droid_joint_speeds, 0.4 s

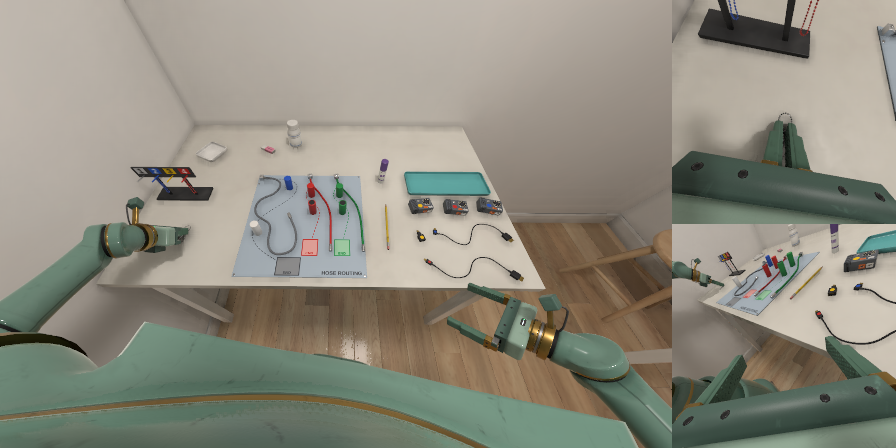R joints -27 49 0 110 -78 47 -92, 322 -260 58, 45 78 -44, 81 -56 -18, 110. L joints -16 52 8 90 -137 42 -10, 414 548 13, 62 5 -79, 9 -100 0, 6. Torso joints 340. Base. Camera 134 12 601, 55 10 -83, 18 -98 0

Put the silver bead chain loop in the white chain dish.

[-0.01, 0.00, 0.01, 0.00, 0.00, 0.00, -0.01, 0.00, -0.07, 0.04, 0.07, 0.10, -0.02, 0.06, 0.05, 1.00, 0.000, 0.000, 0.000, 0.000]
